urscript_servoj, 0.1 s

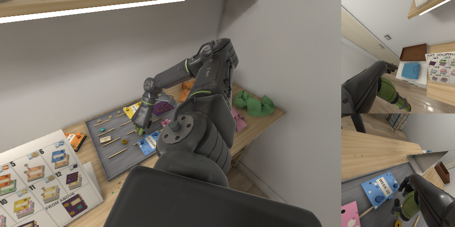R joints 56 99 -91 95 135 -54 -110, 274 -487 52, 8 -8 -99, 20 98 -6, 11, tips 18 28 106, 18 66 108, 7 43 74, -10 40 66, -21 39 59. L joints 126 43 -82 86 89 -98 43, 497 221 525, 0 0 -100, -100 0 0, 96, tips 15 12 123, 21 -106 124, 4 -106 125, -13 -107 122, -28 -104 102. Torso joints 447. Base. Head -75 45. Camera 42 -81 619, 18 -69 -70, -97 -26 0
servoj([0.9755, 1.7325, -1.5909, 1.6613, 2.3518, -0.9384, -1.9276]) # right
rq_move(226) # right
set_thumb([0.018, 0.028, 0.106]) # right
set_index([0.018, 0.066, 0.108]) # right
set_middle([0.007, 0.043, 0.074]) # right
set_ring([-0.010, 0.040, 0.066]) # right
set_little([-0.021, 0.039, 0.059]) # right
servoj([2.2075, 0.7529, -1.4267, 1.5075, 1.5566, -1.7085, 0.7544]) # left
rq_move(0) # left
set_thumb([0.015, 0.012, 0.123]) # left
set_index([0.021, -0.106, 0.124]) # left
set_middle([0.004, -0.106, 0.125]) # left
set_ring([-0.013, -0.107, 0.122]) # left
set_little([-0.028, -0.104, 0.102]) # left
set_torso([0.447])
set_base([0.000, 0.000, 0.0000])
set_head([-1.3092, 0.7794])

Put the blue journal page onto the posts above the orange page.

servoj([0.9544, 1.7838, -1.6454, 1.6580, 2.4042, -0.9383, -2.0452]) # right
set_thumb([0.018, 0.029, 0.106]) # right
set_index([0.018, 0.065, 0.107]) # right
set_middle([0.007, 0.043, 0.073]) # right
servoj([2.2067, 0.7519, -1.4272, 1.5057, 1.5558, -1.7077, 0.7534]) # left
set_base([0.000, 0.000, -0.0002])
